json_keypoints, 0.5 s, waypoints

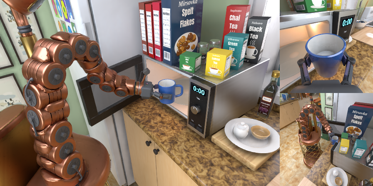R 438 366 191, 97 15 -19, 15 -99 0, 76. Camera 506 -399 657, -23 82 -52, 97 21 -9
{"arm": {"points": [321.1, 348.4, 213.8, 430.4, 413.5, 191.2, 444.9, 319.0, 191.1]}}

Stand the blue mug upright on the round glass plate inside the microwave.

{"arm": {"points": [332.1, 361.3, 205.7, 435.2, 432.8, 183.2, 457.0, 349.8, 183.2]}}
